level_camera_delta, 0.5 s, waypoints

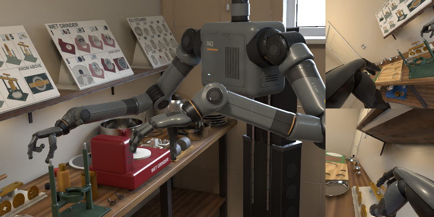R -481 517 1533, -20 85 -49, -86 -40 -32, 30, tips 17 14 124, 26 78 125, 6 44 75, -13 40 67. L -41 376 1136, -36 93 -3, 92 36 15, 96, tips 17 13 122, 29 -106 123, 6 -107 125, -18 -107 121. Base. Camera 1473, -1 22 97, 100 4 0

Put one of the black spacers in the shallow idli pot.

R475562575513514470501t500500500i500500500r500500500 L500500500t500500500m500500500 B500500500
